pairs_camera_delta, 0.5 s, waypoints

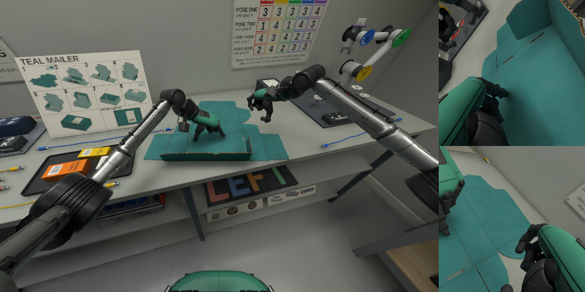R 144 -118 569, -8 62 78, -51 -69 50, 30, tips 16 15 107, 16 78 107, 6 43 74, -10 40 65, -21 39 59. L -40 -36 601, -3 58 81, -97 18 -16, 74, tips 15 13 123, 16 -108 123, 6 -44 74, -10 -40 66, -21 -39 60. Base. Head 0 36. Camera 415, 0 -70 -71

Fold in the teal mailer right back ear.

R: position x=+30 y=+25 z=+98 rotation rx=+1.3 ry=-2.5 rz=-2.7 grip=-1 thumb thumb_x=+0 thumb_y=+0 thumb_z=-1 index index_x=+0 index_y=+0 index_z=+0 middle middle_x=+0 middle_y=+0 middle_z=+0 ring ring_x=+0 ring_y=+0 ring_z=+0 little little_x=+0 little_y=+0 little_z=+0 | L: position x=-1 y=+13 z=+12 rotation rx=-0.6 ry=+1.5 rz=-1.8 grip=-15 thumb thumb_x=+12 thumb_y=-15 thumb_z=+4 index index_x=+0 index_y=-2 index_z=-1 middle middle_x=+0 middle_y=+0 middle_z=+0 ring ring_x=+0 ring_y=+1 ring_z=+1 little little_x=+0 little_y=+0 little_z=+0 | base forward=+0 left=+0 turn_left=+0.0
